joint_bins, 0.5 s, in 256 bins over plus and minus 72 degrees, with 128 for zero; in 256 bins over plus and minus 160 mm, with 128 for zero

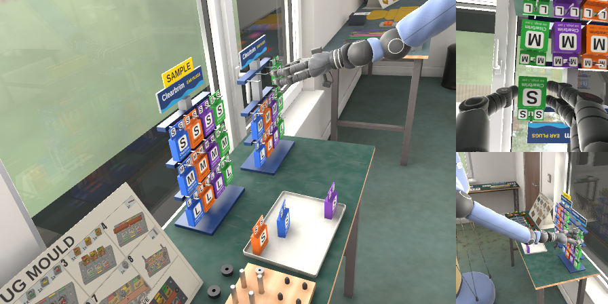R joints 61 68 -100 88 24 -8 -8, 939 -545 280, 94 21 -25, -22 98 1, 49, tips 0 -36 177, 15 36 178, -15 36 178. Torso joints 916. Base. Camera 325 494 692, 57 -65 -50, -80 -59 -13

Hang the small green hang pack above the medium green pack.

127 127 128 127 131 129 127 86 128 120 129 128 134 129 128 133 129 128 128 128 128
